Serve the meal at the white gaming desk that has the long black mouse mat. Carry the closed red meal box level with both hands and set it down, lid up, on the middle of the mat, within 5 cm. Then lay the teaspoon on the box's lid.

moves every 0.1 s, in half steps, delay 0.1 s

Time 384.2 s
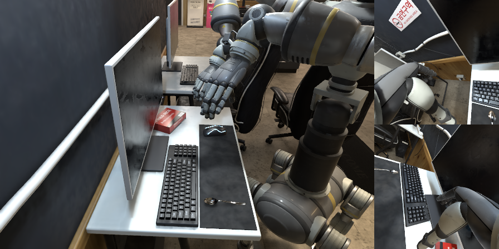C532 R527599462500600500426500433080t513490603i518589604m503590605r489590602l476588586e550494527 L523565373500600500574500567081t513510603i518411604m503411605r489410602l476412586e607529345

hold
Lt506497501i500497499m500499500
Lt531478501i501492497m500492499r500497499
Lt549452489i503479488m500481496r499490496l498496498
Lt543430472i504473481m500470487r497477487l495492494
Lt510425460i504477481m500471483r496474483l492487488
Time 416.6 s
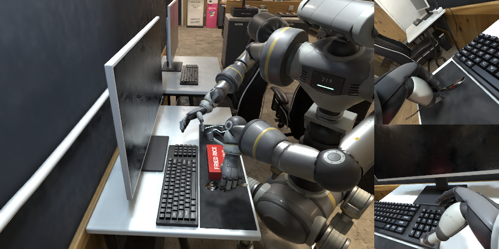C532 R512639461492561421400499509069t512498604i518581606m503580605r490581602l477580590e589577541 L535645389489599502514500599000t513467604i517457605m504457605r489461602l477460592e586590347

L510476571500536500500e491512527
L510488571500536500500e490514530
L508496572500536500500m500501500e493518533
L509500574500536500500e494522535
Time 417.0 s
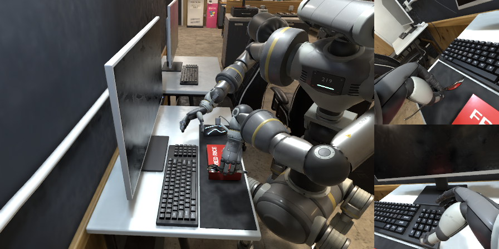C532 R512639461492561421400499509069t512498604i518581606m503580605r490581602l477580590e589577541 L537642405490599504540500592000t512467604i517457605m504457605r489462603l477460592e584593353

L509502574500536500500e498528537
L508502572500536500500e503536536
L508502572500536500500e503532536
L510502571500536500500e503526536
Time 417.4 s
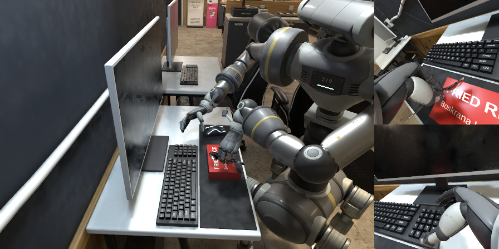C532 R512639461492561421400499509069t512498604i518581606m503580605r490581602l477580590e589577541 L539642420492599506563500578000t512467604i517457605m504457605r489462603l477460592e584599361

L509504564500534500500e506526534
L507506555500528500500e508528529
L504514538501520502500e513532523
L503520523501512502500e518532517
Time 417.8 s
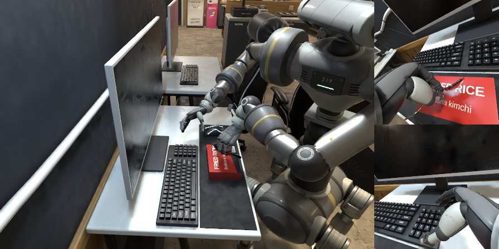C532 R512639461492561421400499509069t512498604i518581606m503580605r490581602l477580590e589577541 L540644432493599508577500563000t512467604i517457605m504457605r489462603l477460592e585605368

L502526509e517528509
L500526503e514520505
L500518500
hold
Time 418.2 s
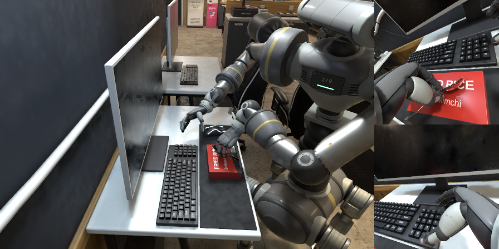C532 R512639461492561421400499509069t512498604i518581606m503580605r490581602l477580590e589577541 L540648433493599508579500562000t512467604i517457605m504457605r489462603l477460592e588610369

L500500500
hold
hold
Lt500499500i500501500
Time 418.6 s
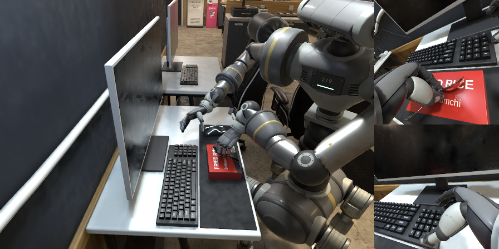C532 R512639461492561421400499509069t512498604i518581606m503580605r490581602l477580590e589577541 L540648433493599508579500562000t512467604i517457605m504457605r489462603l477460592e588610369

Lt500501500i500499500
Lm500499500r500499500l500499500
Lt500501500i500499500m500498500r500498500l500498500
Lt500502500i500498500
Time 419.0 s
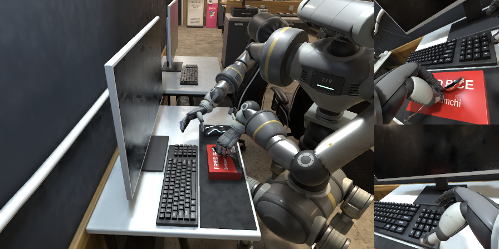C532 R512639461492561421400499509069t512498604i518581606m503580605r490581602l477580590e589577541 L540648433493599508579500562000t512468604i517456605m504457605r489461602l477459592e588610369

Lt500503500i500496500m500496500r500496500l500496500
Lt500507500i500492500m500491500r500491500l500490501
Lt500510500i500489500m500488500r500487500l500488500
Li500490500m500490500r500486500l500486500
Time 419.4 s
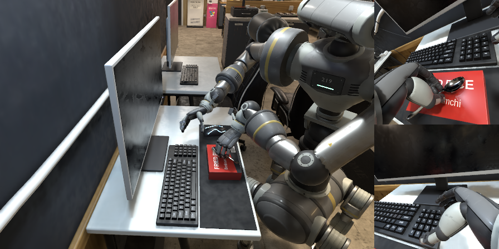C532 R512639461492561421400499509069t512498604i518581606m503580605r490581602l477580590e589577541 L540648433493599508579500562014t512474604i517448605m504448605r489452602l477450593e588610369

Lr500490500l501493499
Lr500494500l500494499
L500498500
L500482500
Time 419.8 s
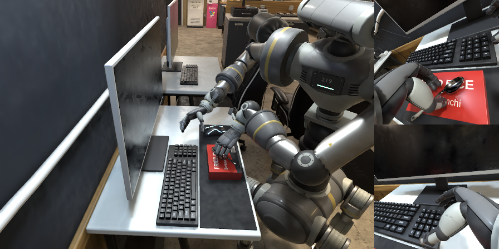C532 R512639461492561421400499509069t512498604i518581606m503580605r490581602l477580590e589577541 L540648433493599508579500562024t512479604i517442605m503443605r489442602l477441592e588610369

L502466499
L504454495
L509450488
L522442473e499488476
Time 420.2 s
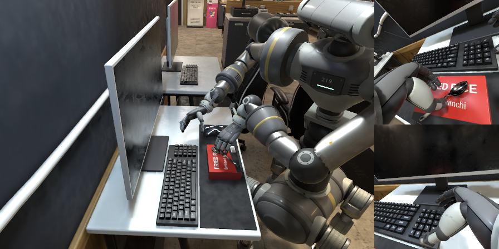C532 R512639461492561421400499509069t512498604i518581606m503580605r490581602l477580590e589577541 L541639432493599509579500562025t512480604i517442605m503443605r489442602l477441591e586606367

L531438458e498478458
L536438452e483438442
L534440453e472410438
L529454462499500498500e480422452
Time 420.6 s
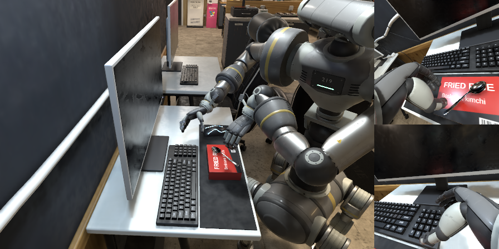C532 R512639461492561421400499509069t512498604i518581606m503580605r490581602l477580590e590577541 L548626423493599508579501562025t512480604i517442605m503443605r489442602l477441591e584595356

L520470474e491450469
L510484487e496476485
hold
hold
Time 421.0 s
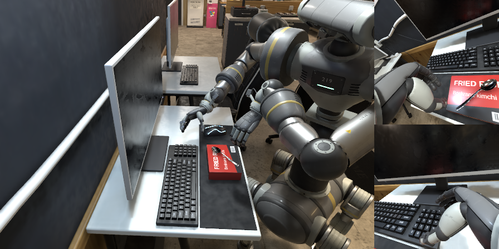C532 R512639461492561421400499509069t512498604i518581606m503580605r490581602l477580590e589577541 L551622420493599508579500562025t512480604i517442605m503443605r489442602l477441591e582589352

hold
hold
hold
hold
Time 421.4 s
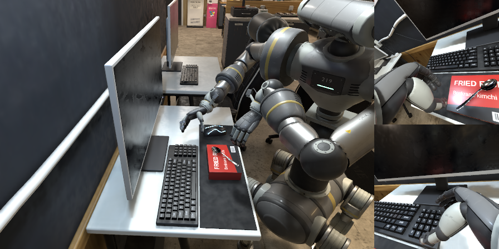C532 R512639461492561421400499509069t512498604i518581606m503580605r490581602l477580590e589577541 L551622420493599508579500562025t512480604i517442605m503443605r489442602l477441591e582588352

hold
hold
hold
hold
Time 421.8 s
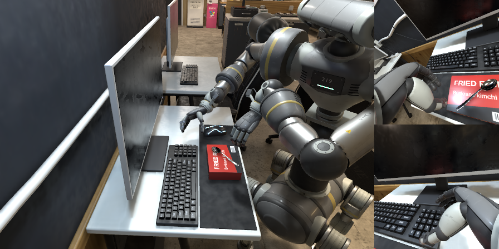C532 R512639461492561421400499509069t512498604i518581606m503580605r490581602l477580590e589577541 L551622420493599508579500562025t512480604i517442605m503443605r489442602l477441591e582589352

done
